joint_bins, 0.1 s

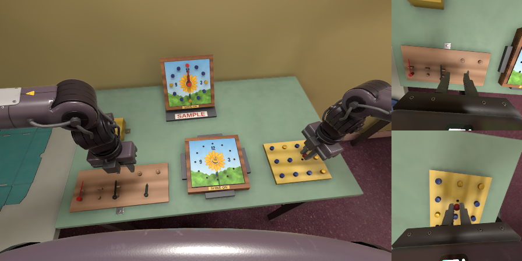R joints 95 69 -120 98 -64 -2 10, 431 -392 52, 0 0 -100, -95 -30 -1, 13. L joints 101 57 -118 128 -71 -6 -16, 353 215 111, 0 0 -100, 10 -99 0, 32. Torso joints 761. Base. Head 0 56. Camera 126 -1 660, 56 0 -83, 0 -100 0

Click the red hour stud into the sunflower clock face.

128 122 132 133 124 127 139 0 128 128 128 128 128 128 128 74 128 128 128 128 128 128
